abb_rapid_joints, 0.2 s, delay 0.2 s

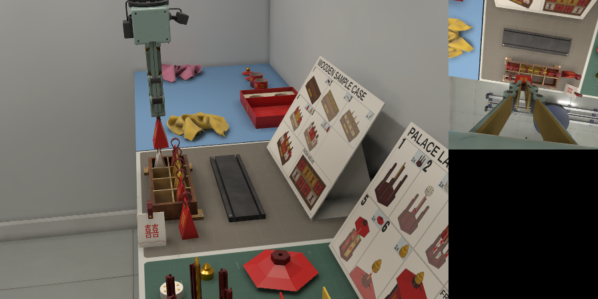R joints -38 44 100 1 35 36, 663 491 216, 1 1 -100, 2 -100 -1, 10. Torso joints 225. Camera 644 -803 651, 12 91 -40, 99 -15 -3
MoveAbsJ [-37.7,44.0,100.2,0.6,35.0,36.1], vmax, fine, tool0;
g_MoveTo 9.7;
Set_torso [224.6];

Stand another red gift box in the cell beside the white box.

MoveAbsJ [-37.5,48.4,101.2,0.4,30.4,37.0], vmax, fine, tool0;
g_MoveTo 8.9;
